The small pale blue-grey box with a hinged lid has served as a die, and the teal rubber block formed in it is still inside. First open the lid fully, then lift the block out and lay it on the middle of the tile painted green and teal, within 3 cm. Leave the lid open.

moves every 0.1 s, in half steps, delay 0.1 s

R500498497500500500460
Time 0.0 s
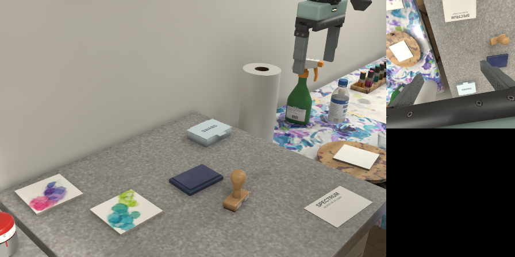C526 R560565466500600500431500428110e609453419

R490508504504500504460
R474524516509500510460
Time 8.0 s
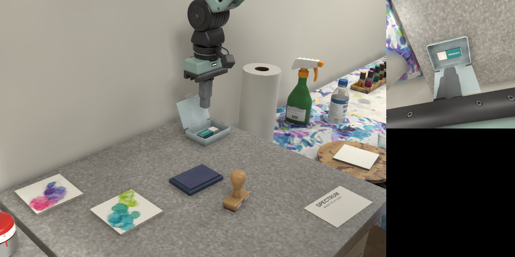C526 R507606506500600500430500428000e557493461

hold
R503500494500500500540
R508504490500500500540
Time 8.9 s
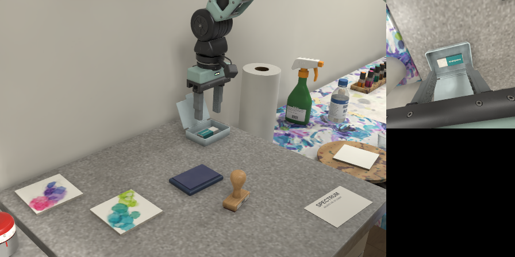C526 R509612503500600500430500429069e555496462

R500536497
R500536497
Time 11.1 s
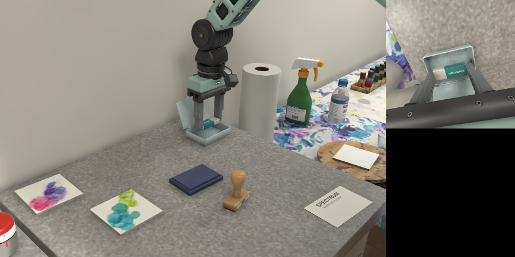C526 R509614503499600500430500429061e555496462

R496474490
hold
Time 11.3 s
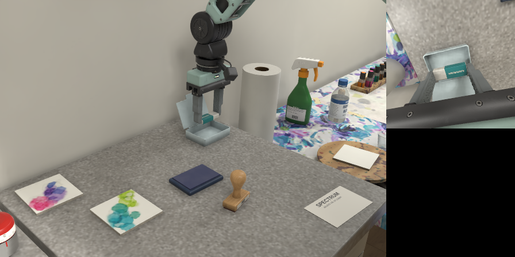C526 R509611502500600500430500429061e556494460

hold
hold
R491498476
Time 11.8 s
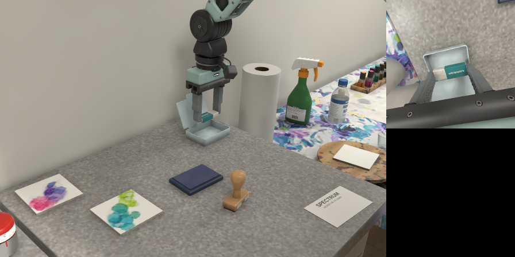C526 R507611499500600500430499429061e554493458

R451496401
R447496391
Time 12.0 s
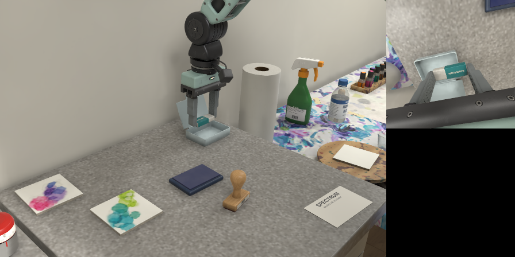C526 R503610491500600500430500429061e552492453

R446498387
R446498387
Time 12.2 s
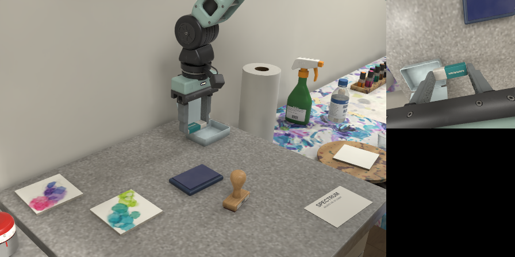C526 R498610481500600500430500429061e549492446

R444500388
R446500390
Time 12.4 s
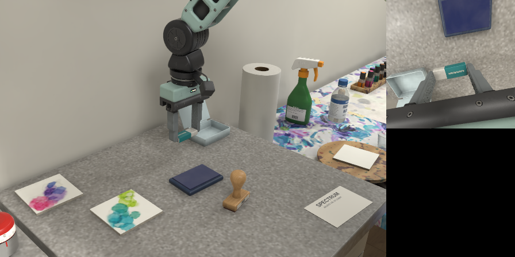C526 R492610470500600500430500429061e545492440

R446502390
R447504388
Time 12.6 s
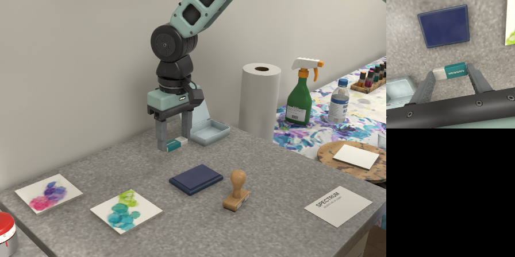C526 R486611459500600500430500429061e542493434

R449506390
R446510390
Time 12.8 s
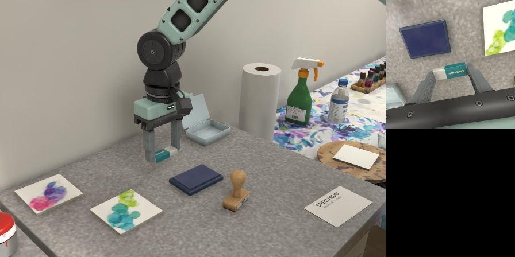C526 R481611448500600500430500429061e540495427

R449514393
R454522401
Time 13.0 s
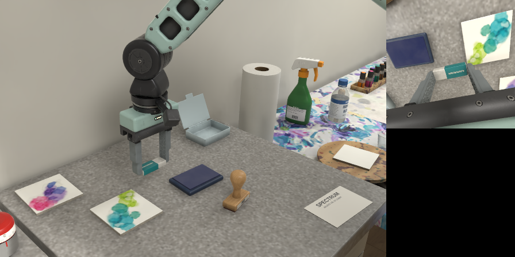C526 R475613437500600500430500429061e537498421

R461528419
R473534443
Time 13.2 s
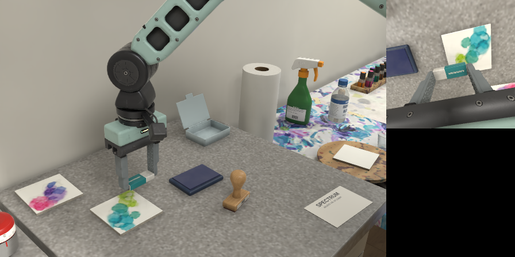C526 R471615428500600500430500429061e534502416

R483536464
R492530483
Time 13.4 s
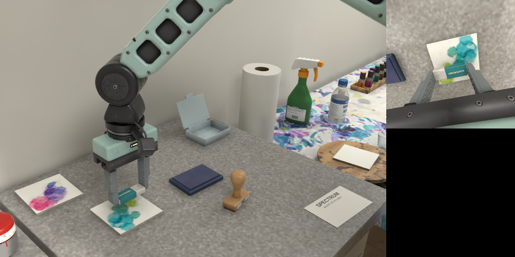C526 R468619423500600500430500429061e532505414

R499520493
R501508499
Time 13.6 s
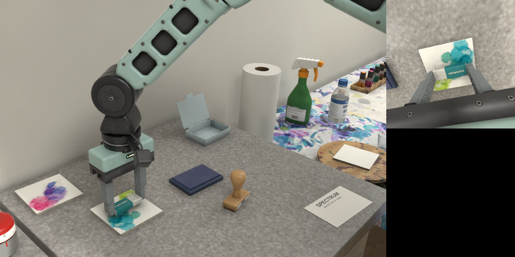C526 R467622422500600500430500429061e531507414

hold
hold
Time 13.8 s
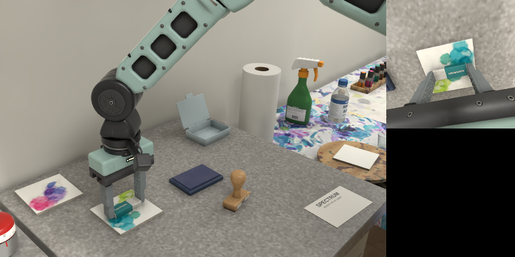C526 R467622422500600500430500429061e531507414

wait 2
R503500500
hold
R501500501
hold
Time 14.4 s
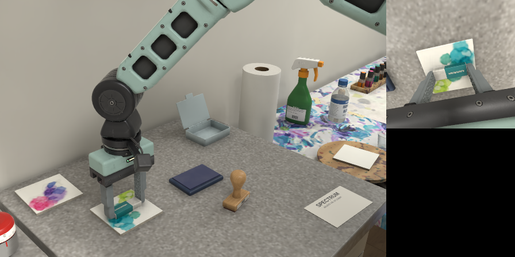C526 R467622422500600500430500429061e531507414

hold
hold
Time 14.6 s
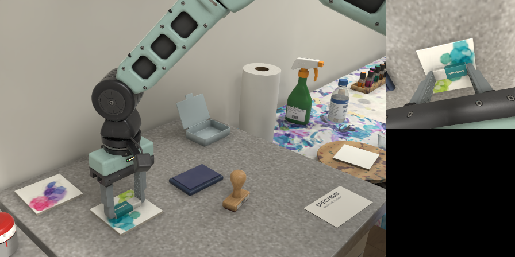C526 R467623422500600500430500429061e531507414

R503500500500500500526
hold
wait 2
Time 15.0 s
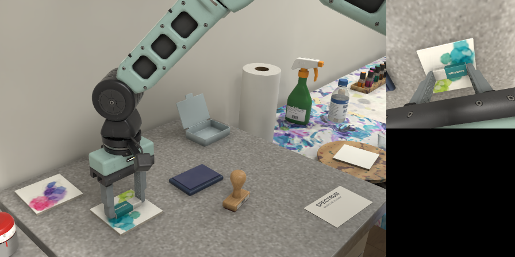C526 R467623422500600500430499429061e531507414

hold
hold
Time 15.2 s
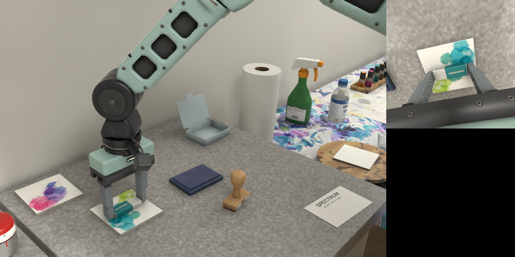C526 R468623422500600500430500429087e531507414

R500486497
R500466497
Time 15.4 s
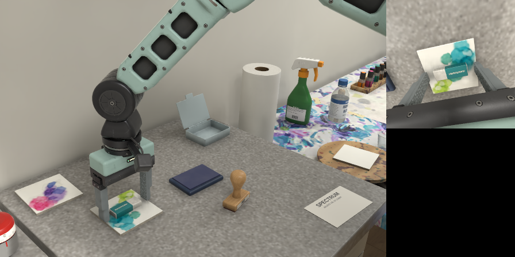C526 R468623422500600500430500429087e531507414

R507438499
R518410499
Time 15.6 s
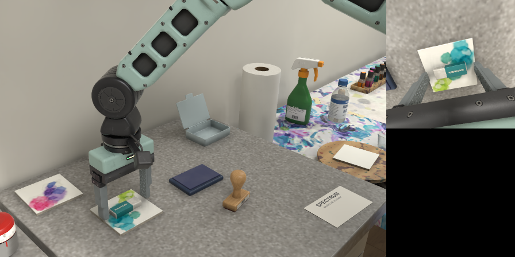C526 R467619422500600500430500429087e533503414

R533400497
R544404495
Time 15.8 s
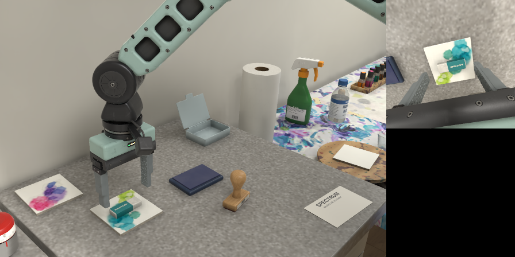C526 R469610422499600500430499429087e537495414

R540430496
R521464497
